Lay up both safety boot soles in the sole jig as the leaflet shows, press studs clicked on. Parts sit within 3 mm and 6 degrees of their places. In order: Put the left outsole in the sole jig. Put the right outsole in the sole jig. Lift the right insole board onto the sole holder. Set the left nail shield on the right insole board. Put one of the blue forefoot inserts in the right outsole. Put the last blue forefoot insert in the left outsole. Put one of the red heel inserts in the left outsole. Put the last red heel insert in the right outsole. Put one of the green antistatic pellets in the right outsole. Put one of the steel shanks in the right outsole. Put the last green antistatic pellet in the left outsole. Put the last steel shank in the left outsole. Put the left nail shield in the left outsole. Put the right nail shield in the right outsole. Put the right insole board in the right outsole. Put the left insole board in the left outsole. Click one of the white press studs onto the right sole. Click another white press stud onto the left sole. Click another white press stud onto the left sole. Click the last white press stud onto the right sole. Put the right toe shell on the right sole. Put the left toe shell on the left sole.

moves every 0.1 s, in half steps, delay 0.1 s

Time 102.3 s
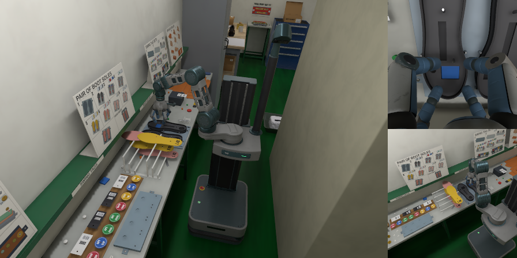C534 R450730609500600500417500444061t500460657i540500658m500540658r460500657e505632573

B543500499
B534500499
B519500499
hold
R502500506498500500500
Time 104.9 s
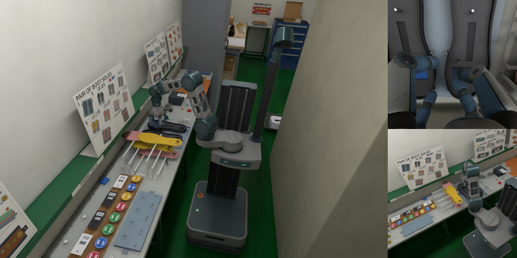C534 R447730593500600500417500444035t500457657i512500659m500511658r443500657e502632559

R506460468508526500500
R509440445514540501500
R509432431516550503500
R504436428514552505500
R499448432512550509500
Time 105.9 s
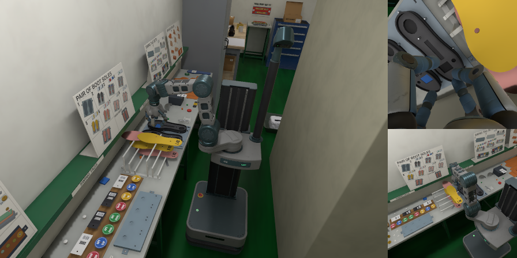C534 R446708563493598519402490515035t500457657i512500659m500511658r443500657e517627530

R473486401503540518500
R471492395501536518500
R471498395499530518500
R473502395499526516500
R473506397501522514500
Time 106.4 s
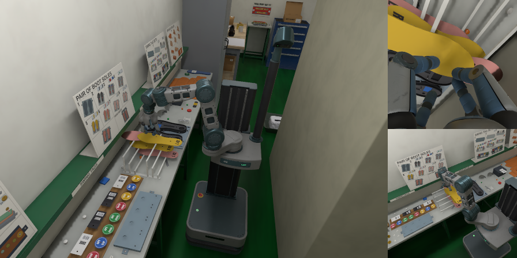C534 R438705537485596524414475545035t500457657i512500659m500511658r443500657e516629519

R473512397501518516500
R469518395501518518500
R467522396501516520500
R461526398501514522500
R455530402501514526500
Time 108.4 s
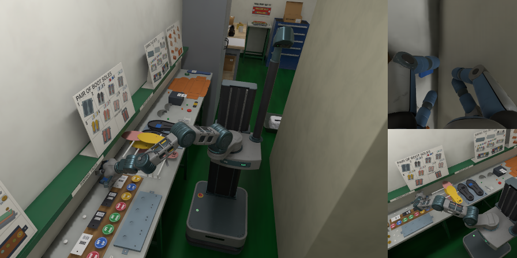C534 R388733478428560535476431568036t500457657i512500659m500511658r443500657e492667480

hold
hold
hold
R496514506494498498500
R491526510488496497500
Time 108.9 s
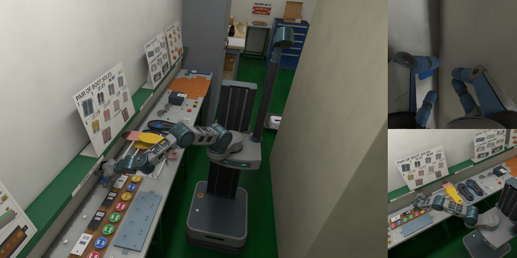C534 R387734478428561533475432569036t500457657i512500659m500511658r443500657e491667481

R487532515488496495500
R486532509490496495500
R490528505
R492520502
hold
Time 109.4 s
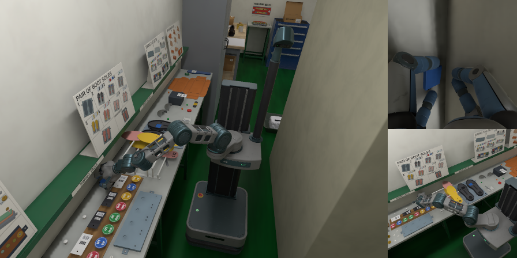C534 R384742481429565527472438573035t500457657i512500659m500511658r443500657e488667485

R500504500
Rt500498501r498500500
hold
hold
Rt500502501r503500500
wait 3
Rr500501500
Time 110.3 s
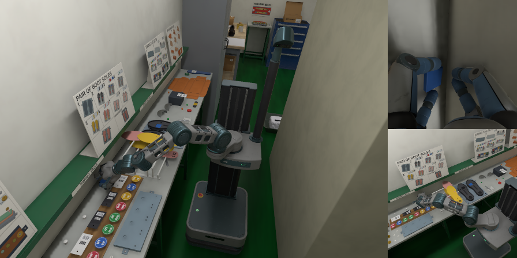C534 R385742481429565527471438573031t500462659i512500659m500511658r446500657e488668485

Rt500499501r499501500
hold
hold
Rt500499501
Rt500500501
Rr501500500
hold
Rt500501500r502500500
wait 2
Rr501500500
Rt500501501r502500500
hold
Rr501500500
hold
Rt500501500
Rt500508498r503500500
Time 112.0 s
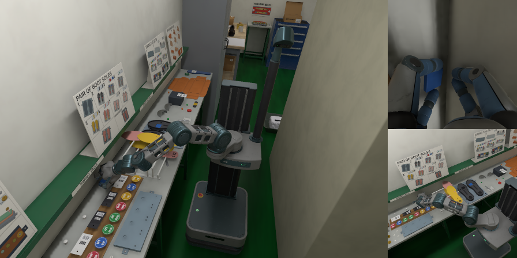C534 R384742481429565527471438573029t500464660i512500659m500511658r449500657e488668485

hold
Rt500507498r503500500
Rt500505498
Rr504500500
Rt500503498
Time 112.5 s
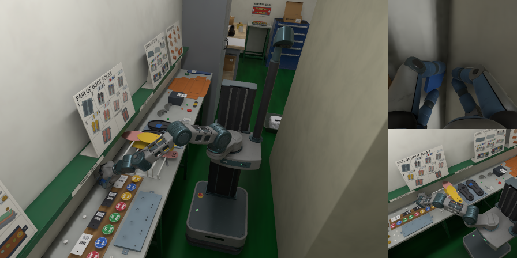C534 R384742481429565527471438573021t500472658i512500659m500511658r448500658e488668485

hold
Rt500501499
Rt500499500
hold
hold
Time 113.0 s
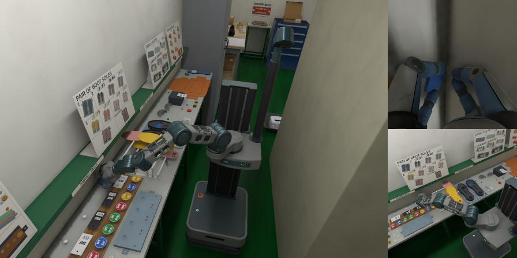C534 R384742481429565527471438573021t500472657i512500659m500511658r448500658e488668485

R504488500
R510474497
R524456495t500500501
R536446492
R550444489
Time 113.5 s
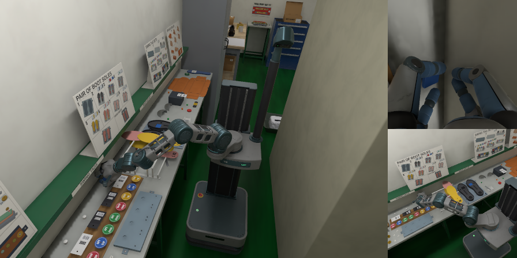C534 R388736480429565527471438573021t500471658i512500659m500511658r452500658e493661484

R538464496
hold
R500502502
hold
hold
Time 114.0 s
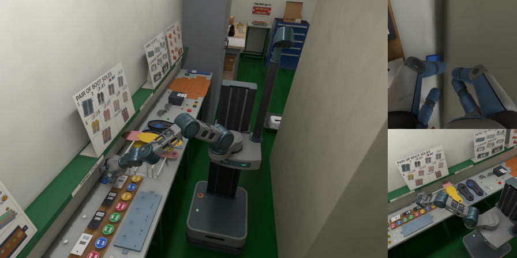C534 R393730479429565527471438573022t500471658i512500659m500511658r452500658e497656484

Rt500497499r496500500
hold
hold
Rt500496500
Rt500496500
Rt500495500
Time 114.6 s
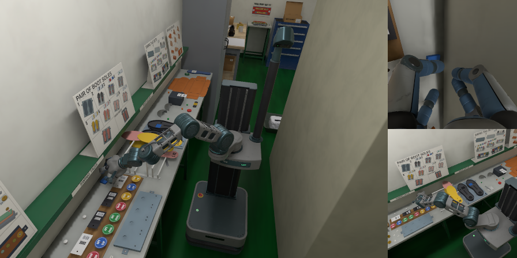C534 R394730479429565527471438573027t500466657i512500659m500511658r449500658e497656484

Rt500495500
Rt500495500
Rt500494500
Rt500494500
Rt500494500
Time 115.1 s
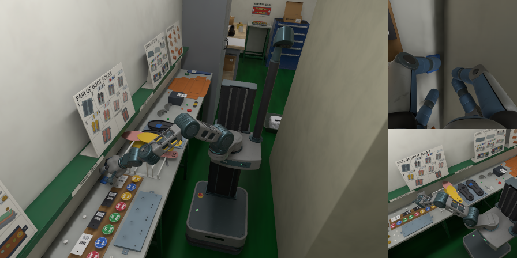C534 R394730479429565527471438573035t500457657i512500659m500511658r449500658e497656484

Rt500494500
Rt500495500
R494504504496502498500
R487514511490506493500
R477524517485510485500
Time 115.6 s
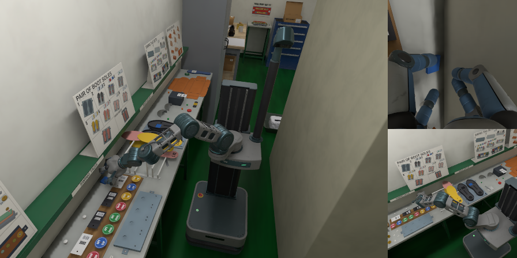C534 R393731480431567527472441575042t500451657i512500659m500511658r449500658e495657485

R469532520481512481500
R469532520479512483500
R473526517481510487500
R483516511488506491500
hold
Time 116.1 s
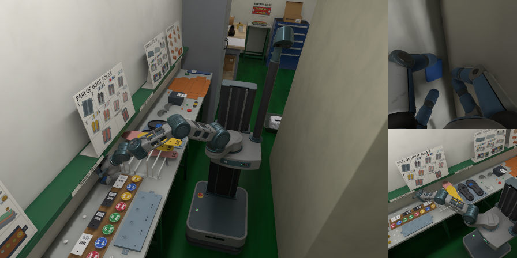C534 R386739484443579522472457586042t500451657i512500659m500511658r449500658e486663491

hold
R502500500
hold
R500502500
R496510500
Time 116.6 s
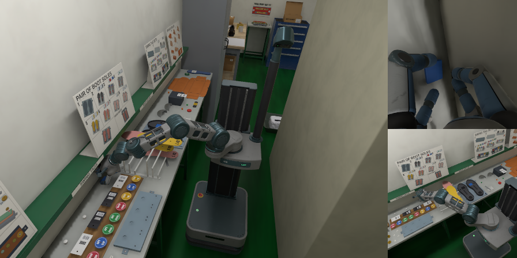C534 R386739484443580521472458586042t500451657i512500659m500511658r449500658e485663492

R492518502
R492522502502502498500
R494518500
R498512500500500500500
hold
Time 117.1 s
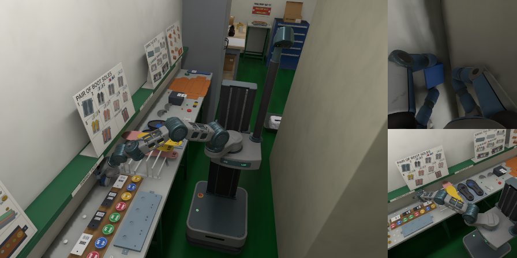C534 R385742485444580522472457586042t500451657i512500659m500511658r450500657e483666491

Rt500499501
hold
hold
Rt500504501r502500501
hold
Rt500502501
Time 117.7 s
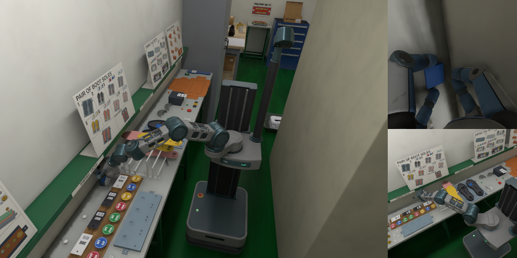C534 R385742485444580521472458586039t500453658i512500659m500511658r451500657e483666492

R498506500t500499501r498500501
Rr497501501
Rt500499501r496501501
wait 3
Rt500500501
Rt500501501
hold
Rt500501501
hold
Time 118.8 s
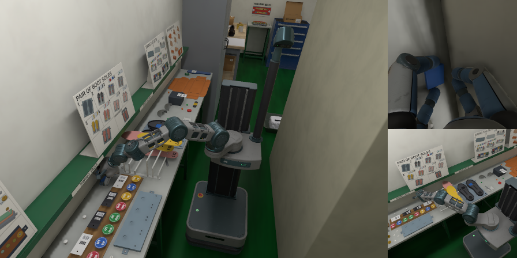C534 R385742484444580522472457586035t500457660i512500659m500511658r452500658e483666491

Rt500501501
hold
hold
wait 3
Rt500505497r506500500
hold
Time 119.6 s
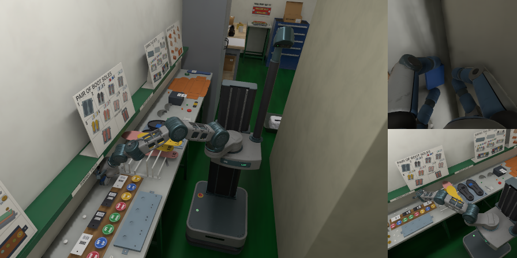C534 R385743485444580522472457586033t500460660i512500659m500511658r453500658e483666491

Rt500506497
Rt500508497
Rt500510496
Rt500510496
Rt500506498
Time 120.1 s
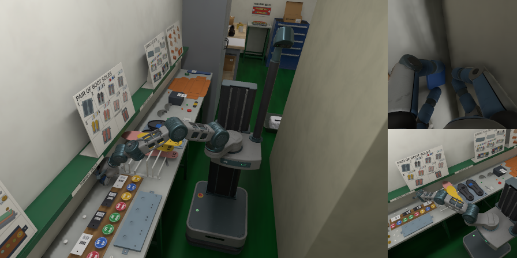C534 R385743485444580522472457586025t500468656i512500659m500511658r455500658e483667491

Rt500503500
Rt500500502
Rt500498503
Rt500496503
hold
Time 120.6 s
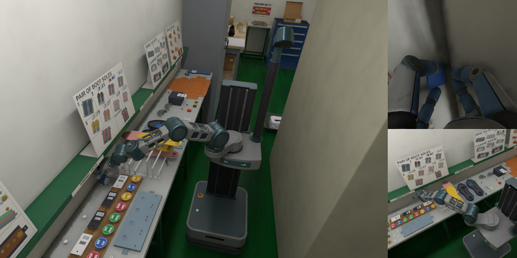C534 R385742485444580521472457586025t500468658i512500659m500511658r455500658e483666491

hold
Rt500496498r504500500
R502508500
R502506500500498498500t500496498r505500500
R504506500500496498500t500495499
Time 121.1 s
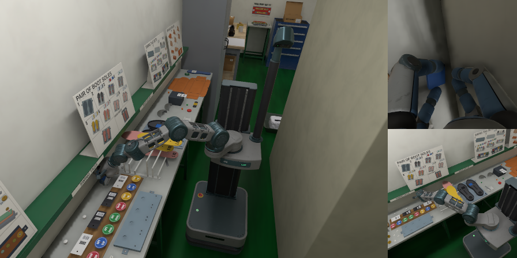C534 R385743485444580521472458586027t500466656i512500659m500511658r457500658e483666492

R504504502t500495501
R506504502500498498500t500497503r504500499
R506506500500498498500
R506506500500496498500t500504502r503500499
R506508502502496496500t500504502r504500500
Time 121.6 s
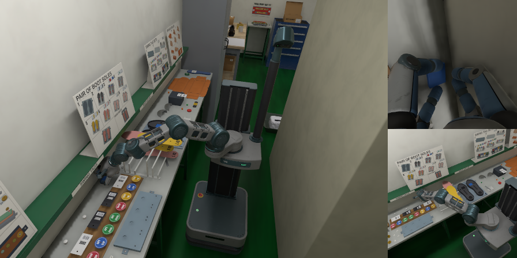C534 R385742484444581519470459586027t500465658i512500659m500511658r459500658e484664493

Rt500504502
R504508504500498498500t500502500
R504508504500498498500t500499499r505500499
R506508504500498496500t500496498
R506508502502496496500
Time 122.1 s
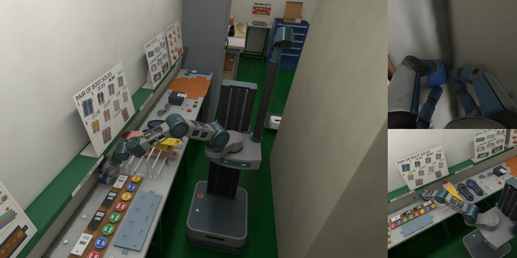C534 R386742485445582517467460585026t500466658i512500659m500511658r459500658e484663494

hold
R506506500500498498500
R506506500500498498500t500500501
R506506500500496498500r504500499
R506508500t500501502r505500499
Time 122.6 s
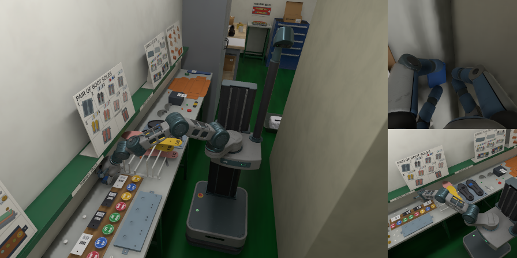C534 R387743485446582516464460585027t500465657i512500659m500511658r460500658e485661494

R506508502500498496500
R506508502500498496500
R506508504t500499500
R506508502500496498500
R506508502
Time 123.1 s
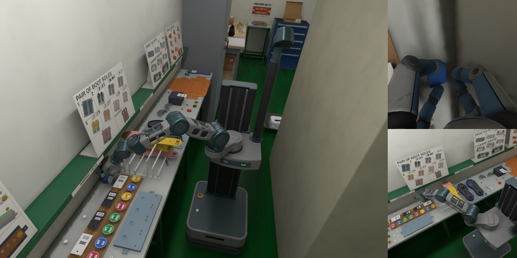C534 R388742485446583514462462584027t500466658i512500659m500511658r463500657e485660495

R506508502500496498500
hold
R506508502502498496500
R506508502502498496500
R506508502500496496500
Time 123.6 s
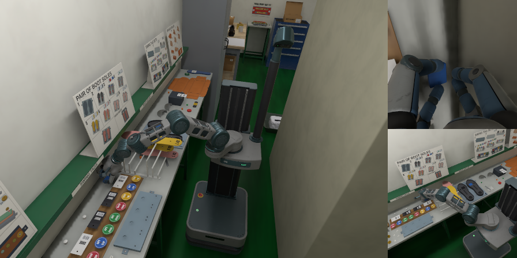C534 R389743485447584513460462583027t500466658i512500659m500511658r463500658e485659496

R506508502
R506508502500498498500
R506508500500498498500
R506508502500496498500
R506508502
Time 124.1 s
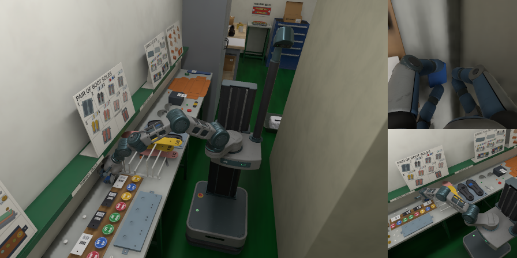C534 R390743485448585510457464583027t500466658i512500659m500511658r463500657e486658497

R506508502500498496500
R506508502500498496500
R506508502
R506508502500496498500
R506508502
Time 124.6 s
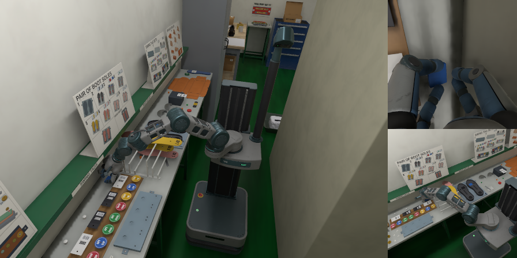C534 R391743485449585509455465582027t500466658i512500659m500511658r463500657e486657498

R506508502500496496500
hold
R506508502
R506508500502498498500
R506508500
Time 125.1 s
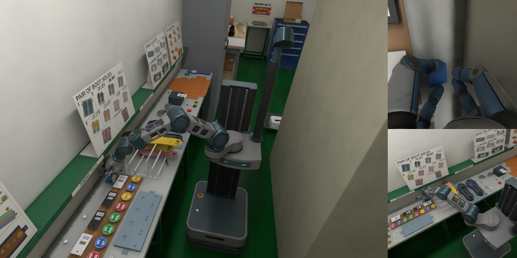C534 R392743485450586508453465581027t500465658i512500659m500511658r463500657e486656499

hold
hold
R504498500i499500500m500499500r501500500
R502488500i501500500m500501500r500500499
R496482502502500504500t500498500i502500500m500502500r498500500
R492482502504500506500t500496500i504500500m500504500r495500500
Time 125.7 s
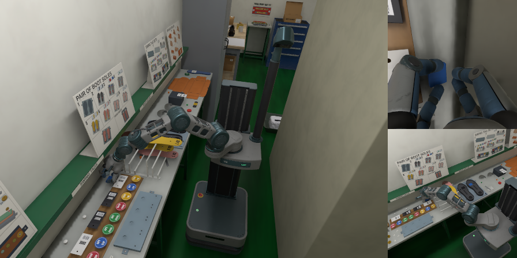C534 R392741485450586508452465581028t500465658i513500659m500512659r463500657e487655499

R494488502t500490499i515500499m500515499r489500500
R498494500502500502500t500480499i536500499m500536499r479500500
Rt500484499i534500499m500534499r483500500
Rt500494500i523500499r492500500
Rt500502500m500510499r501500500
